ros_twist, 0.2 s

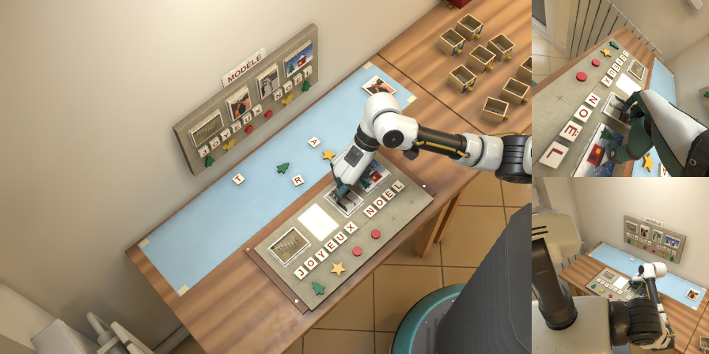R 451 -255 33, -5 -5 -100, 63 77 -7, 40, tips 15 9 117, 15 84 116, 6 44 74, -10 41 66, -22 39 60. Base. Camera 454 399 1298, 15 -45 -88, -98 -16 -8

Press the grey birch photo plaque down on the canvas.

twist: {linear: {x: 0.004, y: 0.000, z: 0.033}, angular: {x: 0.00, y: 0.00, z: 0.00}}
gripper: {position: 0.041}
thumb: {thumb_x: 0.000, thumb_y: 0.000, thumb_z: 0.000}
index: {index_x: 0.000, index_y: 0.000, index_z: 0.000}
middle: {middle_x: 0.000, middle_y: 0.000, middle_z: 0.000}
ring: {ring_x: 0.000, ring_y: 0.000, ring_z: 0.000}
little: {little_x: 0.000, little_y: 0.000, little_z: 0.000}
cmd_vel: {linear: {x: 0.000, y: 0.000}, angular: {z: 0.00}}
